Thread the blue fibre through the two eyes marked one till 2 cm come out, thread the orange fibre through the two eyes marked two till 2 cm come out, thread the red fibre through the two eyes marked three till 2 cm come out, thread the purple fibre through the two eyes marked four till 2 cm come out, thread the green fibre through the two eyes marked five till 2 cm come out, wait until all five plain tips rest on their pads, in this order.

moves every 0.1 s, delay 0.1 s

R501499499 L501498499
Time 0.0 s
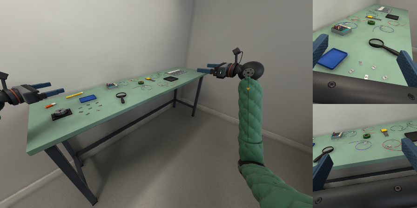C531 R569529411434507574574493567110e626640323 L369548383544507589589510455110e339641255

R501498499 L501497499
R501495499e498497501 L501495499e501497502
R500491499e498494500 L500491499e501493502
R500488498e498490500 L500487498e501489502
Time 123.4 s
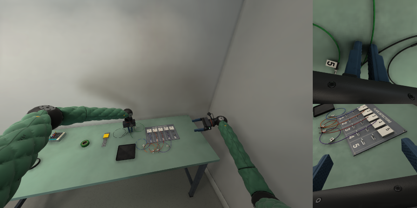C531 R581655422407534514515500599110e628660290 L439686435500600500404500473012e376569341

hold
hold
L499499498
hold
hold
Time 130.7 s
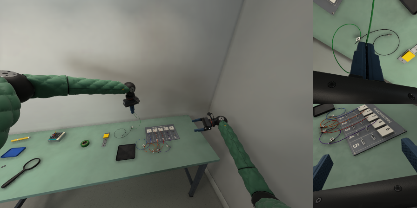C531 R581655422407534514515500599110e628660289 L454622426500600501420500440001e370531336

L536488487500476500500
L536490488500476500500
L536492487500476499500
L538493486500475499500
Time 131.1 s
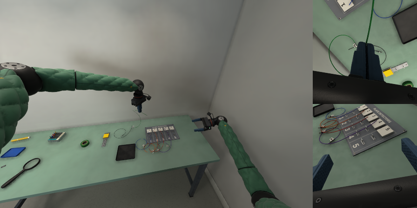C531 R581655422407534514515500599110e628660289 L471617421499600500447500415001e378525339

L537496487501475500500e531495513
L538497488501476500500e533495513
L536497490505478497500e525495509
L531499492510480495500
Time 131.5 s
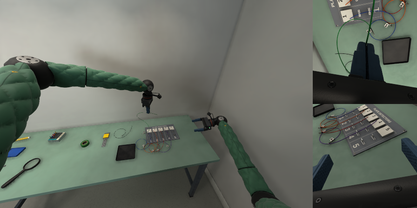C531 R581655422407534514515500599110e628660289 L487616416500600502481502402001e389520343

L523498495516484494500
L518497497519488492500
L516496498521490490500
L515496500521491489500
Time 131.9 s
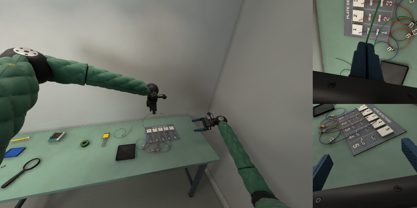C531 R581655422407534514515500599110e628660289 L497616415507596526504526404001e391514342

L516496500521492488500
L517497499520492488500
L519496497518492486500
L521496496516491484500
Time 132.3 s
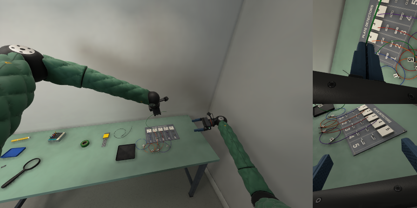C531 R581655422407534514515500599110e628660290 L505615415518582555523551417001e390512341

L525497493509489482500
L530497490501487482500e507540513
L532499489493486484500e516528513
L533501488487486487500e523519513
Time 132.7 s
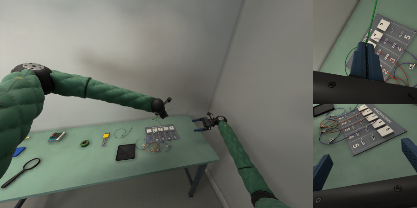C531 R581655422407534514515500599110e628660290 L517614412526571565550548428001e389526345

L532501487484487490500e528515513
L531502486482486491500e530516513
L529503486482485493500e530515512
L528504486482484494500e534515512
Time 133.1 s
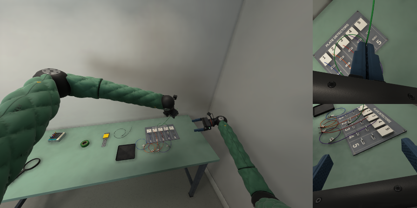C531 R581655422407534514515500599110e627660289 L531616407525582552570522432001e398532349

L528504486483484496500
L528506486483483498500
L528507486483482499500
L527509486484482500500
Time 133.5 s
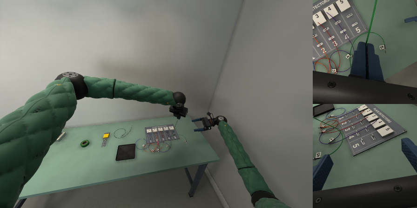C531 R580655422407534514515500599110e628660289 L542618402519591536584504446001e412536353

L528512486484482502500
L528518485484482504500
L527529486485482505500
L522541488487484506500
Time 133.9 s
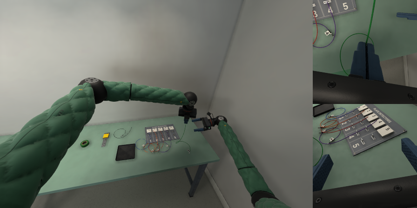C531 R580655422407534514515500599110e627660289 L556626396507599514597496475001e429543356

L511552492491488505500
L502559496495493504500
L497560498
L498561498e518539497
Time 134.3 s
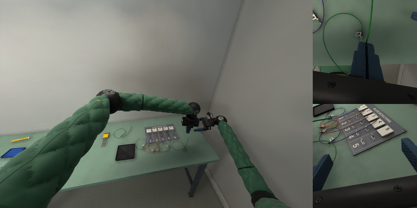C531 R580655422407534514515500599110e627660289 L560650394499600502600501490001e442557357

L498559499
L496555500
L483546505
L469533512
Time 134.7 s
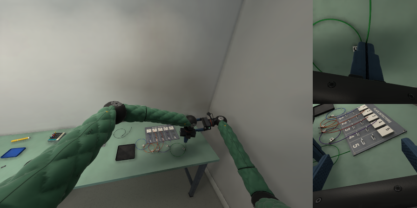C531 R580655422407534514515500599110e627660289 L558676394499600502599502490001e446572356

L466515514
L471505511
L480500507
L487499504
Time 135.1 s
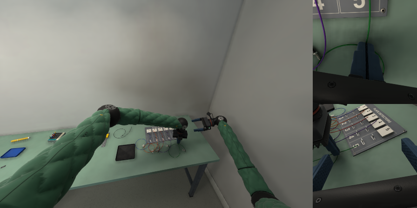C531 R580655422407534514515500599110e627660289 L547682399499600503599501490001e438577355

L493498502
hold
hold
hold
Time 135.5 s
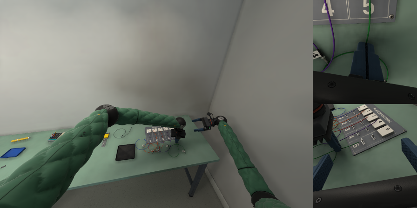C531 R580655422407534514515500599110e627660289 L543683401499600503599501490001e435577355

hold
hold
hold
hold
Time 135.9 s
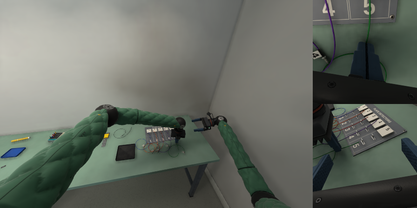C531 R580655422407534514515500599110e627660289 L543683401499600503599501490001e435577355

hold
L500500501501498500500
L501502504502497500500
L500501504502498500500
